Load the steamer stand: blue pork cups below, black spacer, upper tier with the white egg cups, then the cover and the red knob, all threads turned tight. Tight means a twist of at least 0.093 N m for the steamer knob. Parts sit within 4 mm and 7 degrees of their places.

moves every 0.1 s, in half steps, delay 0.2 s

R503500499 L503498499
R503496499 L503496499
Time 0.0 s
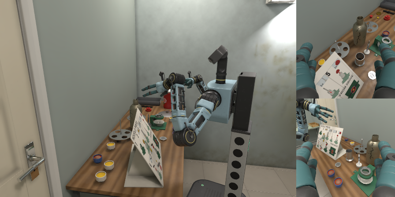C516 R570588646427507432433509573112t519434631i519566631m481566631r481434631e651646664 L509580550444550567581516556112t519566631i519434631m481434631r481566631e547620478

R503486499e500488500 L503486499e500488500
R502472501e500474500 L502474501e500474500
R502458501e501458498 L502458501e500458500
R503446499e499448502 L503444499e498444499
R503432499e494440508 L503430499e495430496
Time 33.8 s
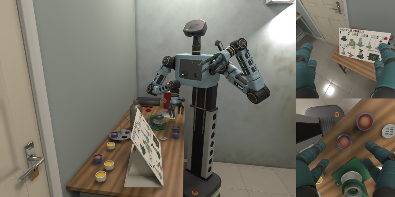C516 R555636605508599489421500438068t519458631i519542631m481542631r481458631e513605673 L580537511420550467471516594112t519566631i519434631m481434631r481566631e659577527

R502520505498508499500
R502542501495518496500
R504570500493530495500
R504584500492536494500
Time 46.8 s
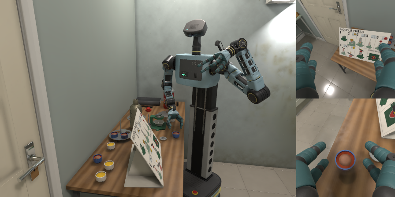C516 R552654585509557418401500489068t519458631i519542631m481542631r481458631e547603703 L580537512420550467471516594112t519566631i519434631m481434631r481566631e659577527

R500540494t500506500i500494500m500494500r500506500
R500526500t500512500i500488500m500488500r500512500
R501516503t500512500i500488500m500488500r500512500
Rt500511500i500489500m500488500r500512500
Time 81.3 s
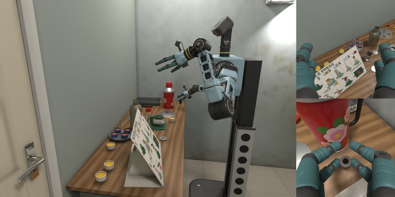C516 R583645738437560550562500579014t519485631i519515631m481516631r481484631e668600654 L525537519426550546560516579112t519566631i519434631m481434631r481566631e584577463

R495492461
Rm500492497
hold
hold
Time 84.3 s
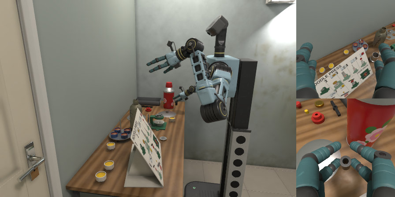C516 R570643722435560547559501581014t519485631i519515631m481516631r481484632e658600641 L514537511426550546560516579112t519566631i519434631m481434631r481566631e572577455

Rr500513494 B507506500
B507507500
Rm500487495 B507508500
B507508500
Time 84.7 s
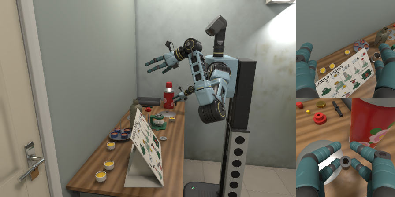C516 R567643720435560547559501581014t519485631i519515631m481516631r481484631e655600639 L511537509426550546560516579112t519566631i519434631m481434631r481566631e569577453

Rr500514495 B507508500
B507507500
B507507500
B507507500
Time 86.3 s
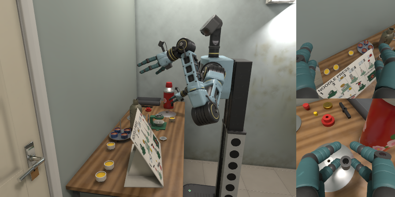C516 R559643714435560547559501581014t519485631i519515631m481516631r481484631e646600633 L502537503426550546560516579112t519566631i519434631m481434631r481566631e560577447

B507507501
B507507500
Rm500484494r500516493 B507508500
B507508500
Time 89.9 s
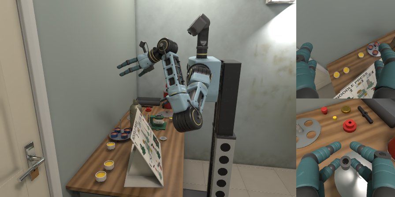C516 R537643699435560547559501581014t519485631i519515631m481515631r481484631e625600618 L481537488426550546559516579112t519566631i519434631m481434631r481566631e539577432

B506506500
Rr500520492 B507507500
B507507500
B507507500
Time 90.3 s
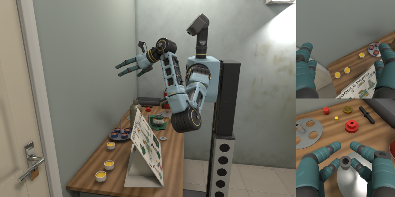C516 R534643697435560547559501581014t519485631i519515631m481515631r481484631e622600616 L479537486426550546559516579112t519566631i519434631m481434631r481566631e537577430

Rm500482492 B507508500
B507508500
B508508500
B507507500
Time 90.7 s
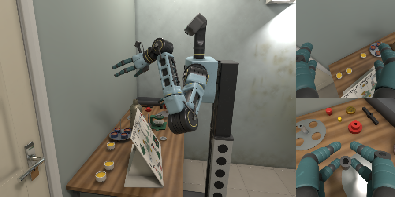C516 R531643694435560547559501581014t519485631i519515631m481515631r481484631e619600614 L475537484426550546559516579112t519566631i519434631m481434631r481566631e533577428

B506506500
B505505500
Rr500521492 B505505500
B504504500
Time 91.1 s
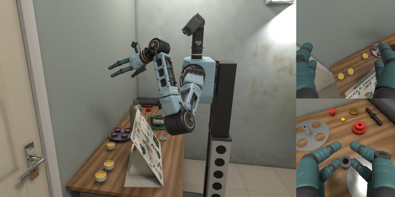C516 R527643692435560547559501581014t519485631i519515631m481515631r481484631e616600612 L472537481426550546559516579112t519566631i519434631m481434631r481566631e530577426

Rr500521491
hold
B501501500
B502502500
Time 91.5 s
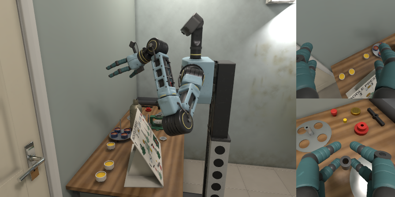C516 R526643691435560547559500581014t519485631i519515631m481515631r481485632e615600611 L470537480426550546559516579112t519566631i519434631m481434631r481566631e529577425

B503503500
B504504500
Rr500521490 B505505500
B506506500
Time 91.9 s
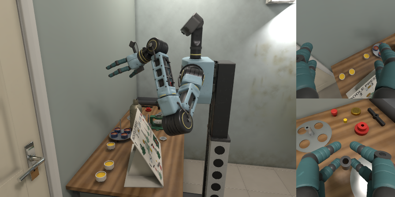C516 R525643691435560547559501581014t519485631i519515631m481515631r481485632e613600610 L470537480426550546559516579112t519566631i519434631m481434631r481566631e528577424

Rm500481491 B506506500
B507507500
B507507500
B508508500
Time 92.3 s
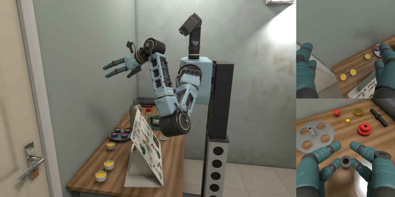C516 R523643689435560547559501581014t519485631i519515631m481516631r481485631e611600609 L467537478426550546559516579112t519566631i519434631m481434631r481566631e526577423

B507508501
Rm500480491 B507508501
Rr500520490 B507507500
B507506500
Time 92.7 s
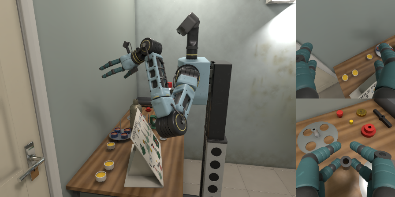C516 R518643686435560547559501581014t519485631i519515631m481516631r481485631e607600606 L463537475426550545559516579112t519566631i519434631m481434631r481566631e522577419

B506506500
B505505500
B503504500
B502502500
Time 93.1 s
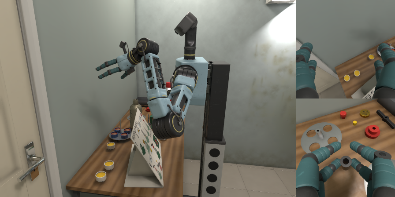C516 R515643684435560547559501581014t519485631i519515631m481516631r481485631e604600604 L460537473426550545559516579112t519566631i519434631m481434631r481566631e519577417

Rm500479491
B502501500
B503503500
B504504500
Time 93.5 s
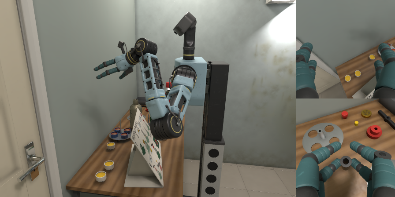C516 R514643683435560547559501581014t519485631i519515631m481516631r481485631e603600603 L459537472426550546559516579112t519566631i519434631m481434631r481566631e518577417

B503504500
hold
hold
hold
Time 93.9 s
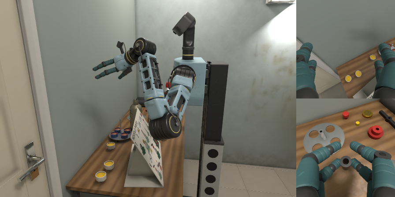C516 R513643682435560547559501581014t519485631i519515631m481516631r481485631e602600602 L457537471426550545559516579112t519566631i519434631m481434631r481566631e516577416

Rm500478491
hold
hold
Rr500521490
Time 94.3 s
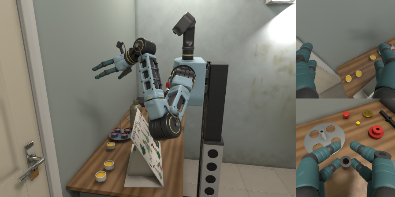C516 R513643682435560547559501581014t519485631i519515631m481516631r481485631e602600602 L458537471426550545559516579112t519566631i519434631m481434631r481566631e516577416

hold
hold
R489488491m500478490
R470472479500498500500
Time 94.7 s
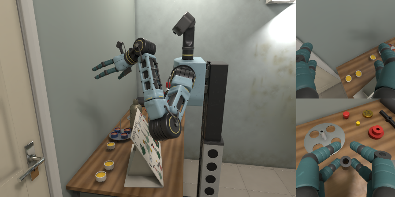C516 R513643682435560547559501581014t519485631i519515631m481515631r481485631e602600602 L458537471426550545559516579112t519566631i519434631m481434631r481566631e516577416

R443448459500494500500
R423430446500492500500
R408418435500492500500
R401414430500490500500
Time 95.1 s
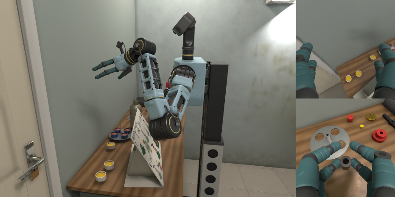C516 R506637677434560545557500582014t519485631i519515631m481515631r481485631e598603601 L458537471426550545559516579112t519566631i519434631m481434631r481566631e516577416

R402412429500490500500
R402412424499488502500
R404414423499488502500e433520524
R404418419499486502500e427518530
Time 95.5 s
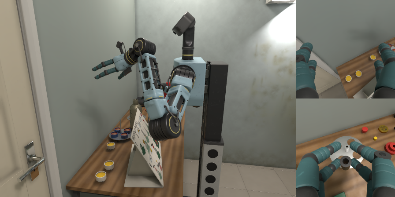C516 R492625667432560542553500585014t519485631i519515631m481515631r481485631e591607601 L458537471426550545559516579112t519566631i519434631m481434631r481566631e516577416

R406422413500484500500e424514531
R409430408500482500500r500522490e419512527
R413440396500480500500e422510520
R417452387500480500500m500478489e427508508
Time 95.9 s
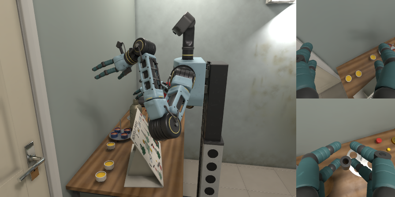C516 R474610652429560536546500589014t519485631i519515631m481515631r481485631e577610606 L458537471426550545559516579112t519566631i519434631m481434631r481566631e516577416

R425470378501478503500e439508496
R436488369499478502500
R448510365499478502500
R458528361500480500500
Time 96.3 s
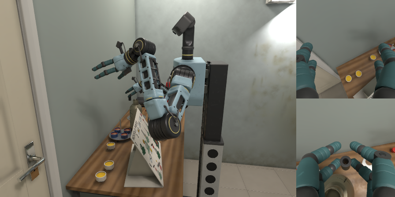C516 R461605633425560529536500593014t519485631i519515631m481515631r481485631e566612606 L457537471426550545559516579112t519566631i519434631m481434631r481566631e516577416

R467542361500482500500e494510452
R472550360500484500500e500508448
R477554364497486501500e505506448
R479558368497488501500e505504448
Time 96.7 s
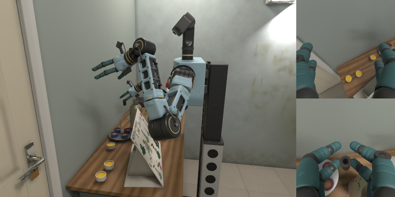C516 R454610610423560522526499596014t519485631i519515631m481515631r481485631e563614598 L458537471426550545559516579112t519566631i519434631m481434631r481566631e516577416

R484552383497488501500
R487544401
R493530434500492500500
R498518464500496500500
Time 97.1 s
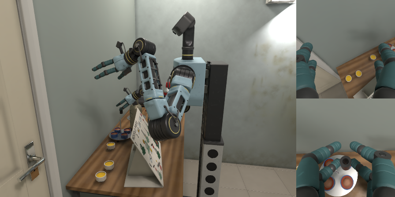C516 R450619591422560517521500598014t519485631i519515631m481515631r481485631e564614590 L457537471426550545559516579112t519566631i519434631m481434631r481566631e516577416

Rm500478490r500523489
hold
hold
hold
